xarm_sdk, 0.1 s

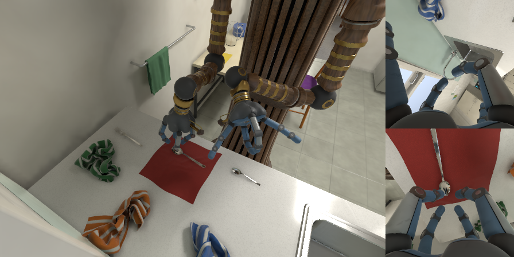R 550 -145 1002, 17 -10 -98, 65 -73 19, 44, tips 0 -32 179, 31 0 179, 0 31 179, -32 0 179. L 518 191 1169, 59 68 -44, -38 -25 -89, 20, tips 0 20 163, 146 0 157, 0 -19 163, -146 0 157. Camera 936 250 1701, -53 -40 -75, -61 79 0
right.set_servo_cartesian([550.1, -144.9, 1002.5, 169.0, -3.3, 42.4])
right.set_gripper_position(190)
right.move_thumb(0.0, -32.0, 178.9)
right.move_index(31.2, 0.3, 179.2)
right.move_middle(0.1, 31.2, 178.9)
right.move_ring(-31.9, 0.2, 179.1)
left.set_servo_cartesian([518.5, 191.2, 1168.9, -116.2, 6.4, -44.2])
left.set_gripper_position(86)
left.move_thumb(0.0, 20.0, 163.3)
left.move_index(146.0, 0.0, 157.2)
left.move_middle(0.0, -19.4, 162.8)
left.move_ring(-145.7, 0.0, 157.4)

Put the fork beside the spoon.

right.set_servo_cartesian([549.9, -144.6, 1002.6, 169.0, -3.3, 42.4])
right.set_gripper_position(191)
right.move_thumb(0.0, -32.1, 178.9)
right.move_index(31.6, 0.3, 179.3)
right.move_middle(0.1, 31.6, 179.1)
right.move_ring(-31.8, 0.2, 179.3)
left.set_servo_cartesian([519.0, 176.7, 1119.1, -125.8, 8.9, -49.9])
left.set_gripper_position(87)
left.move_thumb(0.0, 20.0, 163.4)
left.move_index(146.1, 0.0, 157.2)
left.move_middle(0.0, -19.6, 163.0)
left.move_ring(-145.5, 0.0, 157.7)
